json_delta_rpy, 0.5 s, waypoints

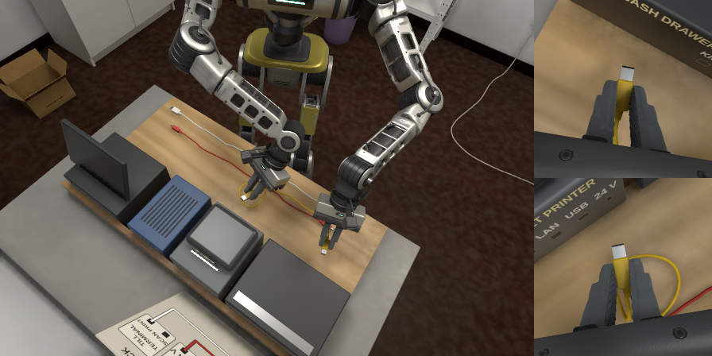R 523 -32 76, 33 -38 -86, -75 -66 1, 14. L 631 177 77, 49 -10 -87, -20 -98 0, 14. Base. Camera 932 30 889, -49 -3 -87, -14 99 5

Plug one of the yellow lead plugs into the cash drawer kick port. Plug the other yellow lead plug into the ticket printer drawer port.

{"right": {"position": {"x": 57.0, "y": 63.6, "z": -14.6}, "rotation": {"roll": 0.4, "pitch": -0.2, "yaw": 21.2}, "grip": 0.00}, "left": {"position": {"x": -1.7, "y": -4.7, "z": 0.6}, "rotation": {"roll": -0.1, "pitch": 0.0, "yaw": -15.5}, "grip": 0.00}}
